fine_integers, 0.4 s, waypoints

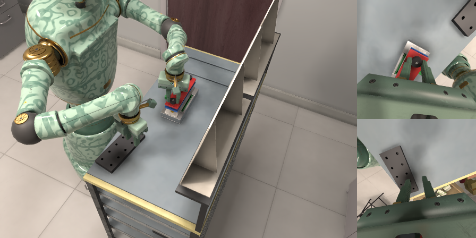R 484 -308 129, 0 0 -100, 97 -26 0, 30. L 526 -65 120, 0 0 -100, -96 -27 0, 25. Base. Camera 844 -809 984, -23 59 -77, 91 41 4
48354,-30793,12883,-24947,-19079,-32,3026,52559,-6494,11979,24984,-19017,-31,2505,0,0,0

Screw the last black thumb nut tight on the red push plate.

48428,-30863,12828,-24936,-19071,-30,3026,52570,-6628,11676,30927,-5427,-52,3605,-3,-6,-3
